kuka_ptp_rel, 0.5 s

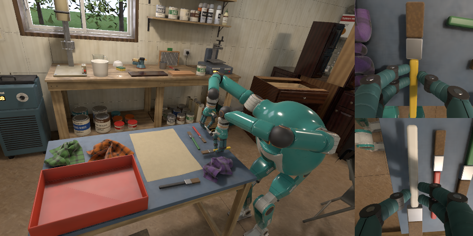R joints 136 100 -97 129 105 -83 59, 408 -294 58, 0 -1 -100, 100 -7 0, 9, tips 0 -13 145, 12 14 146, -12 13 147. L joints 133 29 -85 88 -76 84 -8, 461 -89 35, -1 0 -100, -8 -100 0, 10, tips 0 13 145, 12 -14 146, -12 -13 147. Torso joints 323. Base. Camera 1136 615 689, -43 -78 -46, -90 43 11

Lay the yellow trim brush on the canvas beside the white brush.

R: PTP_REL {A1 1.96, A2 -7.22, A3 4.95, A4 -7.15, A5 4.66, A6 -4.80, A7 -9.08}
R: GRIP(0.0)
L: PTP_REL {A1 3.95, A2 1.90, A3 3.38, A4 -2.01, A5 3.94, A6 5.25, A7 -2.04}
L: GRIP(0.0)
